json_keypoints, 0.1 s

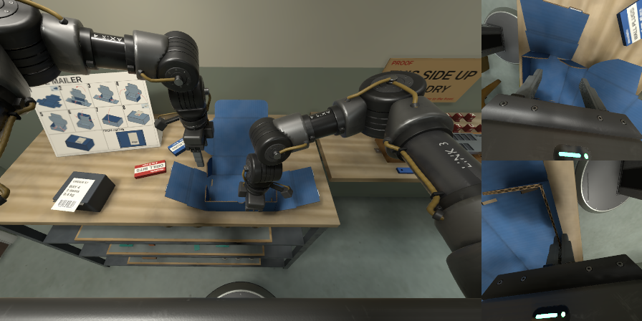R 408 -25 53, 1 13 -99, -100 1 -1, 3. L 521 119 178, 0 0 -100, 100 -1 0, 72. Base. Head 0 52. Camera 124 0 645, 62 0 -79, 0 -100 0
{"right": {"points": [406.7, -41.5, 171.4, 419.0, -25.5, 52.6, 396.5, -25.3, 52.4]}, "left": {"points": [520.8, 119.8, 298.0, 566.9, 119.0, 177.9, 474.7, 119.8, 178.0]}, "base": [0.0, 0.0, 0.000], "head": [0.001, 0.907]}

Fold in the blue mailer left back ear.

{"right": {"points": [407.2, -42.2, 167.8, 417.6, -25.4, 49.0, 397.4, -25.2, 49.0]}, "left": {"points": [526.7, 119.2, 289.9, 572.9, 118.4, 169.9, 480.7, 119.1, 169.9]}}
